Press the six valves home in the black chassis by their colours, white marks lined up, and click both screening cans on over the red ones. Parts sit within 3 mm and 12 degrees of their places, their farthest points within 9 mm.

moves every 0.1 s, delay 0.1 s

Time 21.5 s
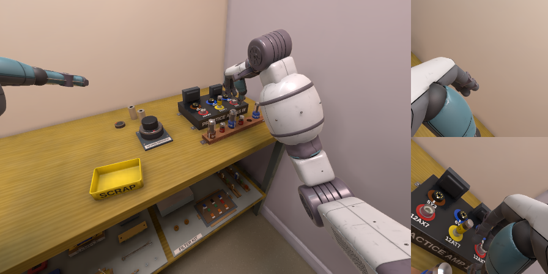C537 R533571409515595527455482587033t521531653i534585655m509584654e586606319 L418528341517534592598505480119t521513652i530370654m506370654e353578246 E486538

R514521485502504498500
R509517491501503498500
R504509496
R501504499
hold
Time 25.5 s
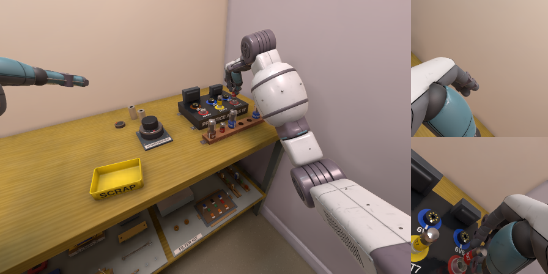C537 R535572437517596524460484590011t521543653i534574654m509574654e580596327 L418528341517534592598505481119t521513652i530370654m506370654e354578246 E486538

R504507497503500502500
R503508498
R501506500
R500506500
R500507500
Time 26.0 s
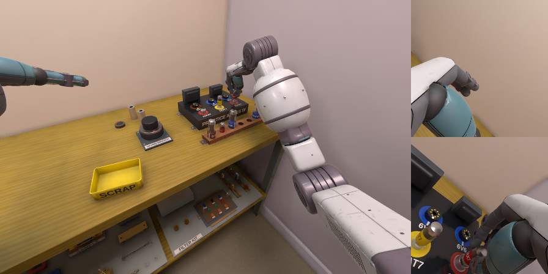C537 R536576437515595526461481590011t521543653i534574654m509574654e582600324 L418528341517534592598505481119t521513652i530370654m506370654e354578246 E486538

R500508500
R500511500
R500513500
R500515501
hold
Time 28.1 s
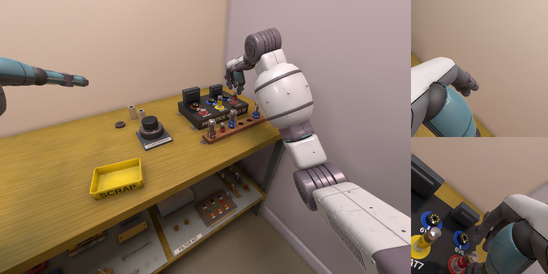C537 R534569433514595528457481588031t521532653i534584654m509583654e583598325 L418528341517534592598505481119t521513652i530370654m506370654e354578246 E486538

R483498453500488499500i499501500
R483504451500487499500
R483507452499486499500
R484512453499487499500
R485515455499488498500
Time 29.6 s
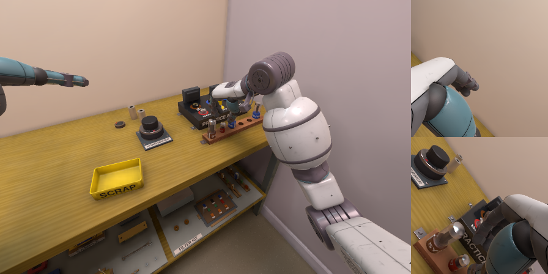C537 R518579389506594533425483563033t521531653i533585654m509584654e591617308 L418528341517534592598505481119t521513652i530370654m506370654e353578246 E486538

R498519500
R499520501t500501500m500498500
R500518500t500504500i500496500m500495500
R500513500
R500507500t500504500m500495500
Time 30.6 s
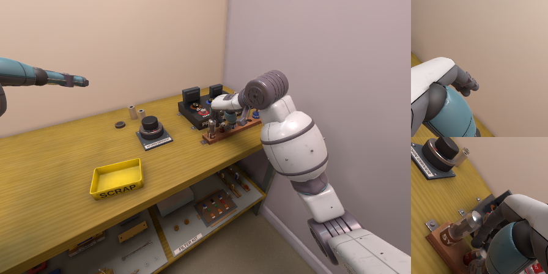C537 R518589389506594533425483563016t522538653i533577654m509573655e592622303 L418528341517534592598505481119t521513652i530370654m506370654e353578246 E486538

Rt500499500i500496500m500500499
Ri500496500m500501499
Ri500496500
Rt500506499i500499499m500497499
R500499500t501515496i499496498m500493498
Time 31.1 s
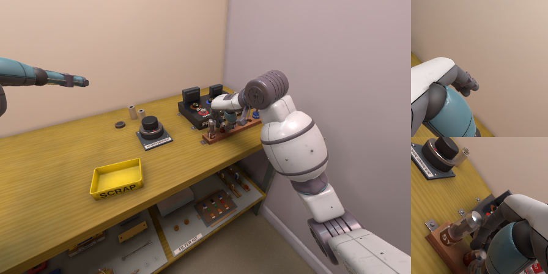C537 R518589389506594533425483563016t521536653i534572655m509573654e592622303 L418528341517534592598505481119t521513652i530370654m506370654e353578246 E486538

R500493500t502516496m500493498
R499484500t501516496i499494498m500493497
R497474503t501516496i499493498m499492497
R493469509499500500500
R485469519498500501500t501516495i499492497
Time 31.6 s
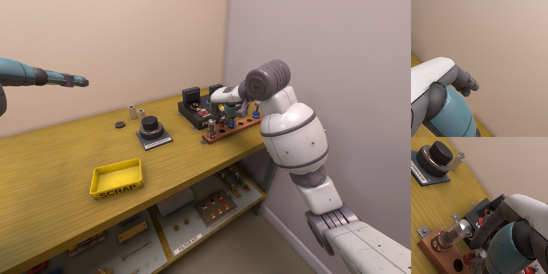C537 R517581390506594533425483563012t522540653i534573654m509572654e591618307 L418528341517534592598505481119t521513652i530370654m506370654e353578246 E486538

R477474528498500501500
R472482534498501501500
R471489535t501518494i498492497m500491496e469481522
R475496531499500501500t502521493i498490497m500490495e473486516
R479500526t502523492i498489496m499489495
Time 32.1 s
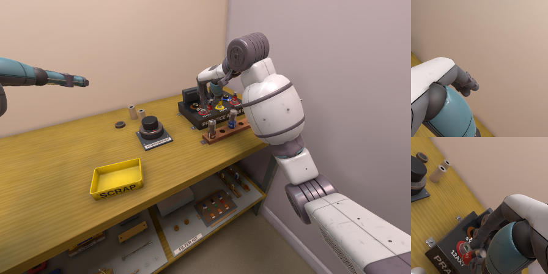C537 R504571405505596529425484565011t522540653i534573654m509571654e577606321 L418528341517534592598505481119t521513652i530370654m506370654e354578246 E486538

R485503519
R490505513
R495504506
R498502502500501500500t501516495i498492498m500492497
Rt501515496m500493497
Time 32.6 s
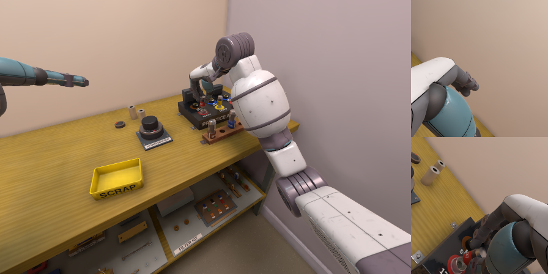C537 R498572413504596528425484565010t522541653i534573654m508571654e571603324 L418528341517534592598505481119t521513652i530370654m506370654e354578246 E486538

Rt501515495
R500501500
R501503501500500498500
R501505501499500496500
R500506501
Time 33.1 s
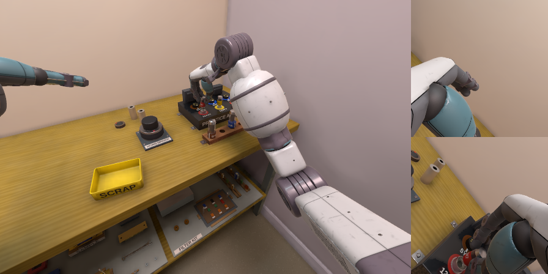C537 R499573413507596528426486565011t522540653i533573655m508571654e570603325 L418528341517534592598505481119t521513652i530370654m506370654e353578246 E486538

R499506500499500499500
R500507500
R500507500
R500508500
R500510500t501517495i499492497m500492496
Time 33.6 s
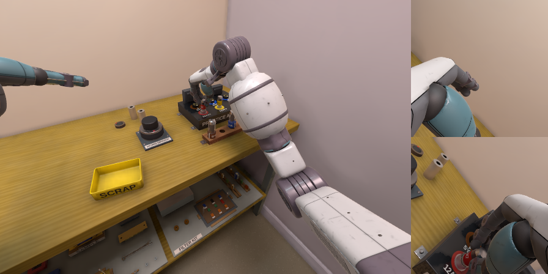C537 R499576413508596527425488565011t522540653i533573655m508571654e571603324 L418528341517534592598505481119t521513652i530370654m506370654e353578246 E486538

R500513500t501519494i499490496m500491496
R500514501t501521493i498489496m500490496
R500513502t502523492m499490496
hold
R500512502
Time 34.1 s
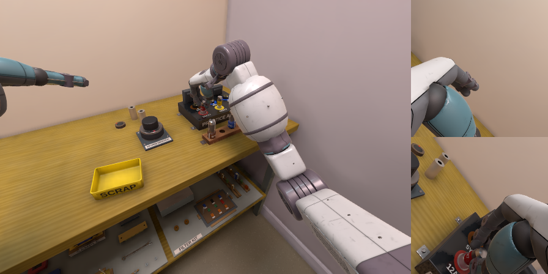C537 R498577413508596528425487565010t521541652i533572654m508570653e571605324 L418528341517534592598505481119t521513652i530370654m506370654e353578246 E486538

hold
R501510501t502517495i499492497m500492497
R500506501t501506499i500497499m500497499
R500502501t500499500i499500500m500499500
R500502501i499500500m500500499
Rt500499500i500501500m500501500
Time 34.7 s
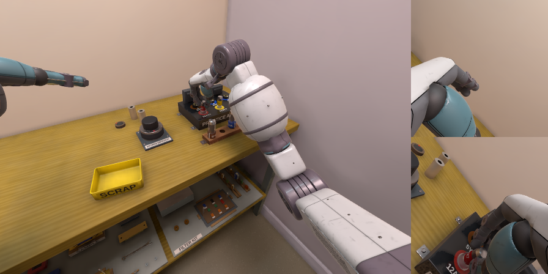C537 R499577413508596527425488565013t521539653i533574654m508571654e571604324 L418528341517534592598505481119t521513652i530370654m506370654e354578246 E486538

hold
R500500501t500498500i500503500m500503500
R500494501t500494500i500507500m500509501
R500487500t500493500i500508500m500511501
R500484500499500501500t500497500i500505500m500507501
R500485500496500502500
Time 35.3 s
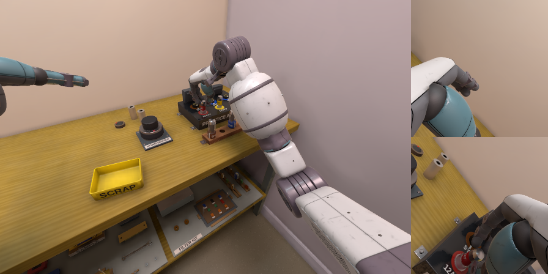C537 R499575413508596527425488565026t521533653i533580654m508580654e571602325 L418528341517534592598505481119t521513652i530370654m506370654e354578246 E486538

R501489502492499504500t500502500
R502492503488499506500
R502495503486498507500
R502494502486499506500m501499500
R501497501491499504500
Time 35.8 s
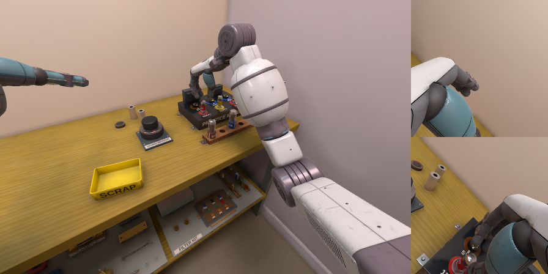C537 R499569413499600509425493566028t521534653i533582654m508582655e565595330 L418528341517534592598505481119t521513652i530370654m506370654e354578246 E486538

hold
hold
hold
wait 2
Rt500502500i501498500m500496500
Rt500504500i501496500m500495500
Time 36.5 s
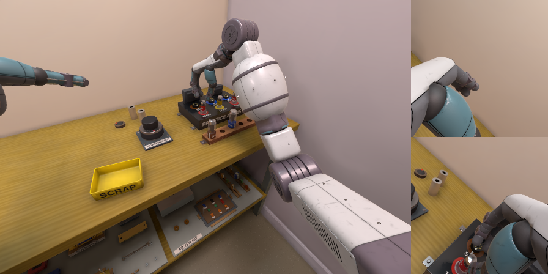C537 R499568413496600504425495566027t521534653i533582654m509582654e565595330 L418528341517534592598505481119t521513652i530370654m506370654e353578246 E486538

Rm500495500
Rt500504500i500496500m500495500
Rt500503500i500496500m500495500
Rt500503500i500496500m500495500
Rt500503500i500495500m500495500
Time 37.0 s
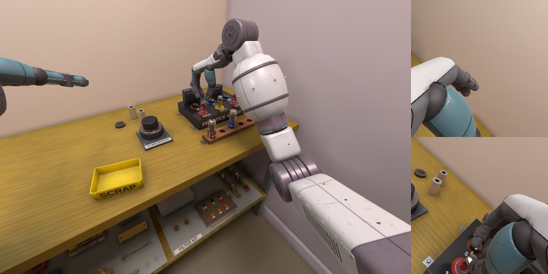C537 R499569413496600504425495566014t521540653i534576654m509573655e565595330 L418528341517534592598505481119t521513652i530370654m506370654e353578246 E486538

Rt500503500i500495500m500494500
Rt500504500i500495500m500494500
Rt500504500i500495500
Rt500504500i500495500
Rt500504500i500495500
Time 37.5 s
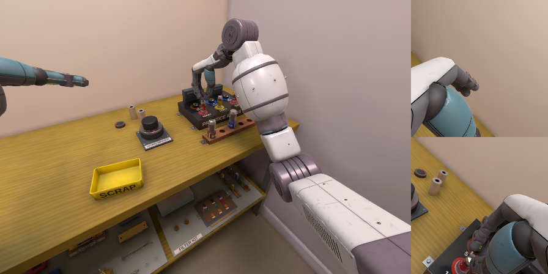C537 R499569413496600504425495566002t522545653i534569655m509565655e565595330 L418528341517534592598505481119t521513652i530370654m506370654e353578246 E486538

Rt500504500m500499500
Rt500504500
Rt500504500
Rt500502499i499498499m499498499
Rt500506498i499496499m499496498
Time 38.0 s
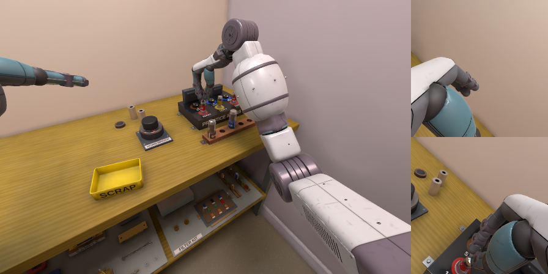C537 R499569413496600504425495566000t522550653i534564655m509564655e565595330 L418528341517534592598505481119t521513652i530370654m506370654e353578246 E486538

R500502500t501510496i498494498m499495497
R500506500t500503499i499498499m500498499
R500508501t500501500i500499500m500499500
R500507501
R500506501m500499500
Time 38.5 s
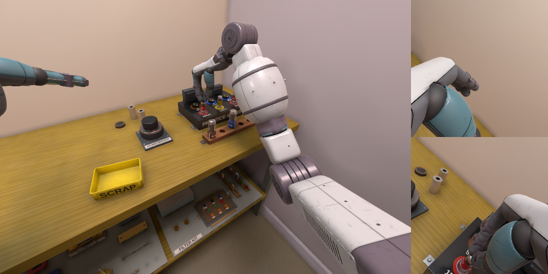C537 R499571413496600504425495566000t521550653i534564655m509563654e565596329 L418528341517534592598505481119t521513652i530370654m506370654e353578246 E486538

R500508501t500504499i499498499m500499499
R500511501t501508497i499496498m500497498
R500514501t501510497i498495498m499495498
R499514501t501509497m499495498
R499514502i498493498m499494498
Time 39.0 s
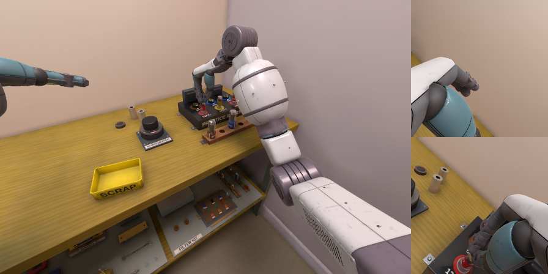C537 R499572414496600504425494566000t521553652i534564655m509563654e566597329 L418528341517534592598505481119t521513652i530370654m506370654e353578246 E486538

Rt501503499i499495499m500496499
Rt501502499i499496498m500497499
Rt501503499i499497498m500499499
R499506501t501501500i500501500m500502500
R499493501t500491501i501508500m501512501
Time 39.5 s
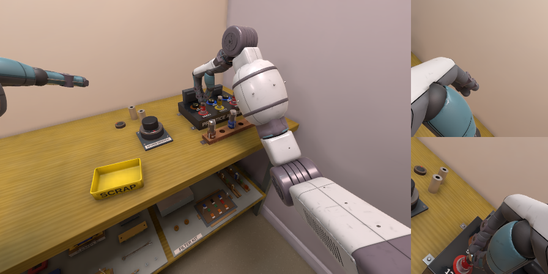C537 R499572414496600504425495566000t521552652i534565655m508563654e566597329 L418528341517534592598505481119t521513652i530370654m506370654e353578246 E486538

R503486499500501499500t500479502i501518501m501517501
R510485494503502499500t500477501i501521500m500521500
R521490487506504498500i499516500m500516500
R532495481509505498500i499509499
R539498479512507497500
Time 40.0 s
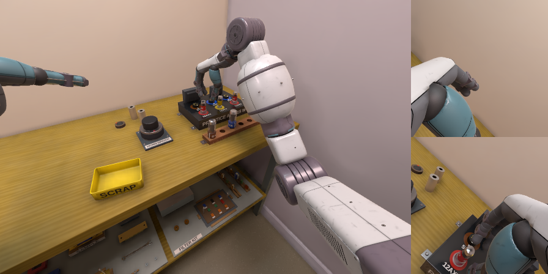C537 R505567410499600510427492568037t521529653i534586655m509587654e569596329 L418528341517534592598504481119t521513652i530370654m506370654e354578246 E486538

R541502478513508496500e535525477
R538504478512507496500
R533506481510505497500
R526507486507504498500
R518507490504503498500
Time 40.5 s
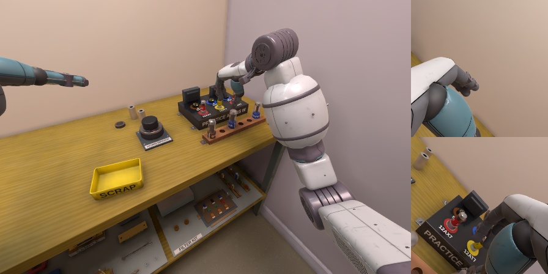C537 R525568401506595531435480573040t521528653i534589654m509589655e587608318 L418528341517534592598504480119t521513652i530370654m506370654e353578246 E486538

R510505494502502498500
R505502498501501499500
R501501500
hold
hold
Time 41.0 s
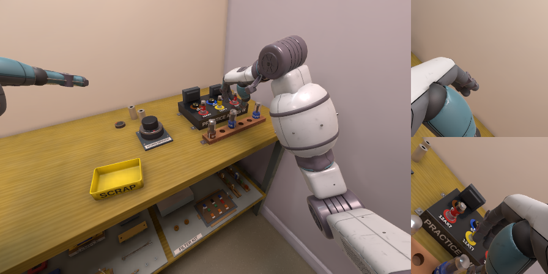C537 R529569399508594534436479574040t521528653i534589654m509589655e592611313 L418528341517534592598505481119t521513652i530370654m506370654e353578246 E486538

R499508500
R499516500
R499523500
R500524500t500502500i500499500m500498500
R500521500t500506500i500496500m500495500
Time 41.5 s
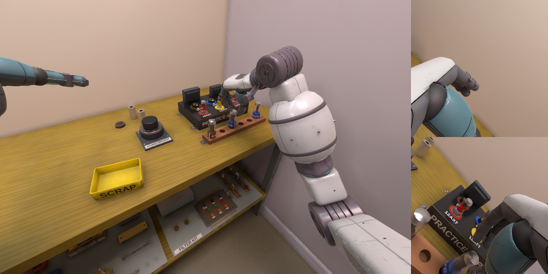C537 R528578399508594534436479574040t521528653i534589654m509588655e593615309 L418528341517534592598505481119t521513652i530370654m506370654e353578246 E486538

R500515500t500505500m500495500
R500508500t500504500i500496500m500495500
Rt500504500i500496500m500495500
Ri500496500m500495500
Rt500503500i500496500m500495500
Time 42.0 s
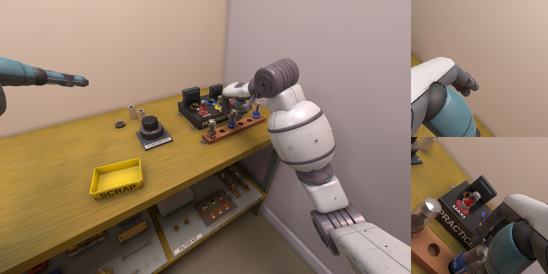C537 R528582399508594534436479574026t521535653i534582654m509580655e594618306 L418528341517534592598505481119t521513652i530370654m506370654e353578246 E486538

Rt500499500i500496500m500498500
Ri500496500m500500499
Rt500499500i500496500
Ri500496500
Rt500506499i500499500m500498500
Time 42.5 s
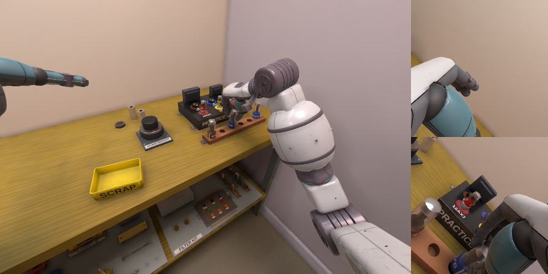C537 R528582399508594534436479574025t521533653i534577655m509579654e594618306 L418528341517534592598505481119t521513652i530370654m506370654e353578246 E486538

Rt501516496i499495498m500493498
R500499500t502520494i499493497m499492497
R500492500t502521494i498491497m499491496
R500482501t502521494i498490497m499490496
R499470503499501500500
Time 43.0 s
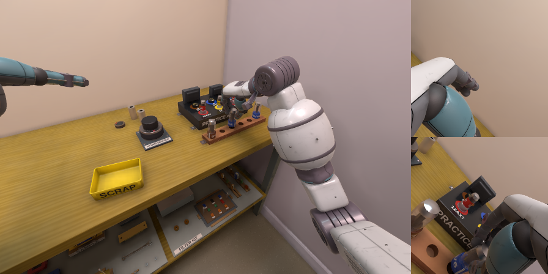C537 R528578399508594534436479574020t521536653i533577654m509577654e593616308 L418528341517534592598505481119t521513652i530370654m506370654e353578246 E486538

R497462506
R491459515499501500500m500491497e481471530
R486461526499501500500e475468532
R481468535499501501500
R479476541499502501500t503524492i499489496m499490495
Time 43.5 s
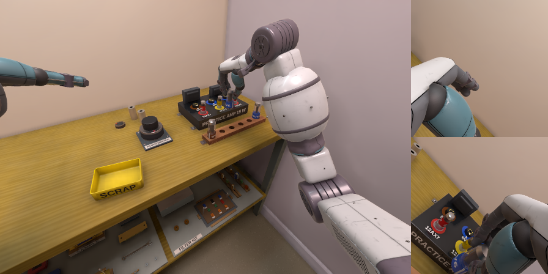C537 R524561407509594532438481576020t521536653i533577654m509577654e586604320 L418528341517534592598505481119t521513652i530370654m506370654e353578246 E486538

R477486545t503527491i498487496m499488495
R476493547500501500500t504530489i498486495m499487494
R476503546500501500500
R478510544500502501500t504531489i498485495m499486495
R482519534
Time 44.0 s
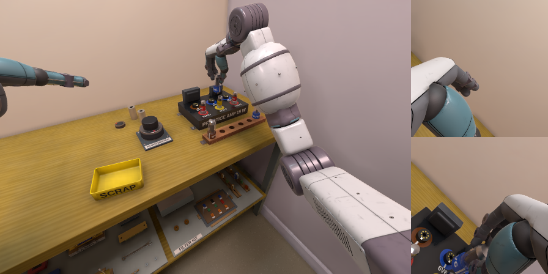C537 R511557432509596528440483578019t521537653i534576654m508577653e570588333 L418528341517534592598505481119t521513652i530370654m506370654e354578246 E486538

R488523524501501501500
R493524513
R498520505501500500500
R500511501t503528491m500488495
Rt502522494i498489497m500491497
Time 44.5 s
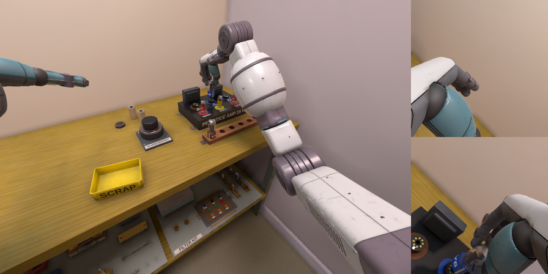C537 R508566439509596528441482579019t521537653i534576654m508576654e567590332 L418528341517534592598505481119t521513652i530370654m506370654e353578246 E486538

R500500499
Rt502522493m500491496
R500501500
R500503501501502498500
R500505501502504497500
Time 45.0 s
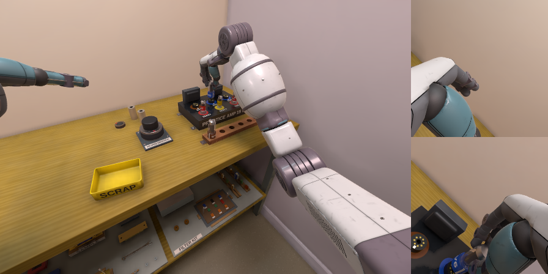C537 R508567439510595529442482579020t521536653i533576654m509577654e567591332 L418528341517534592598505481119t521513652i530370654m506370654e353578246 E486538

R500505501
R500504501
R500503499
R499502497
R501501499
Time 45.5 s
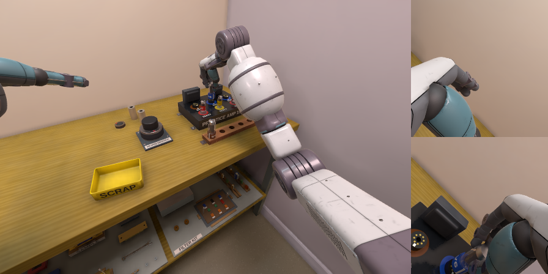C537 R508569439512595530443482580020t521536653i533576654m509577654e567592331 L418528341517534592598505481119t521513652i530370654m506370654e353578246 E486538

R502502501
R501502501
R498502500
R498503500t502525492i498488496m499489496
R500505501t503528490i498486495m499488495
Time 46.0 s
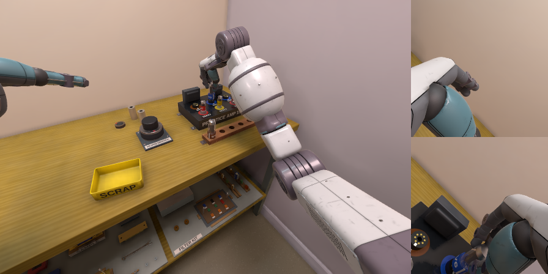C537 R507569439512595530443482580019t521536653i533576654m509577654e567592331 L418528341517534592598505481119t521513652i530370654m506370654e353578246 E486538

R501508501t503531488i498485494m499487494
R501511501
R500514500t504531489
R500517501
hold
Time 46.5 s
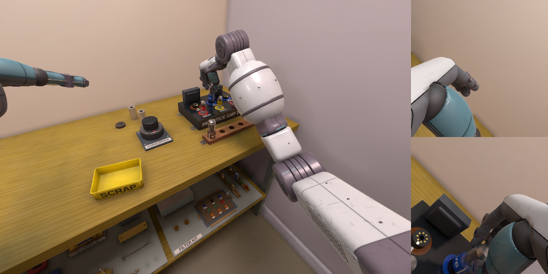C537 R507571439512594531443481580019t520537653i534576654m509577653e568594331 L418528341517534592598505481119t521513652i530370654m506370654e353578246 E486538

R501515503499500499500
hold
hold
R500507501t504524493i498489497m500489497
R500503502t501508498i499496499m500496499
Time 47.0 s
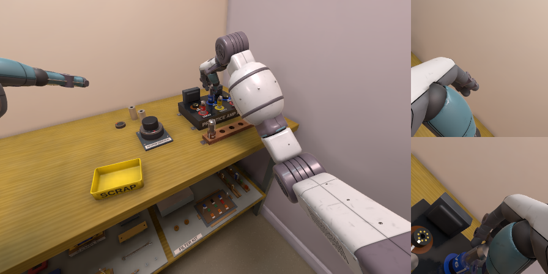C537 R508572439512594531443481580019t520537653i534576654m509577653e568594331 L418528341517534592598505481119t521513652i530370654m506370654e353578246 E486538

R500502502t500499500i500500499m500500499
Ri500501500
Rm500501500
R500501500t500500499i500501500m500501500
R500492500t500498500i500503500m500503500
R500483500t500497500
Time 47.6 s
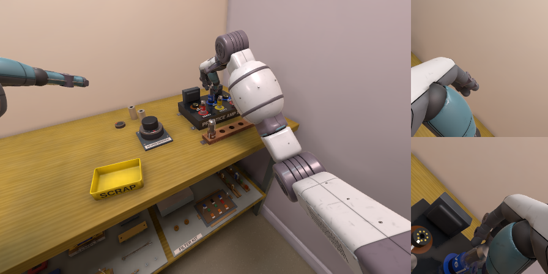C537 R508572439513595530443482580023t520535653i534578654m509579653e568594330 L418528341517534592598505481119t521513652i530370654m506370654e353578246 E486538

R502478499t501494500i500506500m500506500
R506481497t501493500i500508500m500507501
R517487493500501500500t501495500
R529493488501502501500t501498501i500504501m500503501
R541498483501502501500
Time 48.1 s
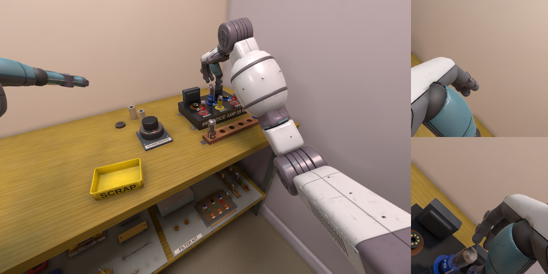C537 R511563438513594530444482581039t520528653i534587654m509587654e569590332 L418528341517534592598504481119t521513652i530370654m506370654e354578246 E486538

R549500479501502501500
R551502478501502500500
R551505478500503500500
R551507478500503500500
R549509479500503501500
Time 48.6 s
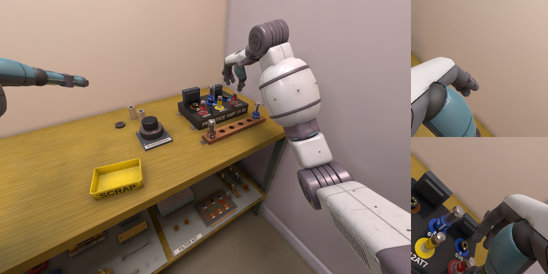C537 R538563426513594532448479583041t521527653i534588655m509588654e591599322 L418528341517534592598504480119t521513652i530370654m506370654e353578246 E486538

R544511481500502500500
R537512484500502500500
R527512489
R517510493500501500500
R508506497
